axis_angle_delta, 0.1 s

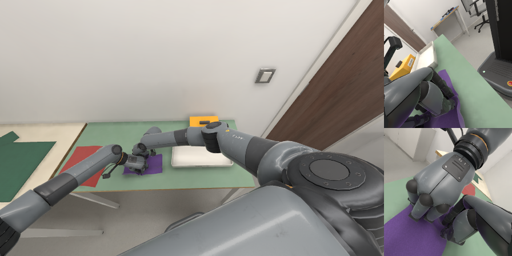R 560 121 18, 0 0 -100, 25 97 0, 5, tips 17 29 124, 24 52 125, 6 50 125, -13 40 67. L 478 139 16, 0 0 -100, 26 97 0, 0, tips 17 -32 123, 24 -48 124, 6 -49 123, -13 -40 66. Base. Camera 119 -28 739, 59 -23 -77, -36 -93 0

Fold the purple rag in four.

right position: 0.0 -0.2 -0.5; rotation: -0.87 0.49 0.06 0.4; gripper: 0.0; thumb: 0.1 1.3 -0.3; index: -0.1 -0.8 -0.3; middle: 0.0 -0.4 -0.3; ring: 0.0 0.0 -0.1
left position: 0.0 0.0 -0.3; rotation: -0.18 0.95 -0.24 0.2; gripper: 0.1; thumb: 0.3 -2.8 -1.1; index: -0.1 1.5 -0.7; middle: 0.0 1.2 -0.6; ring: 0.0 0.0 -0.3
base: 0.0 0.0 0.0
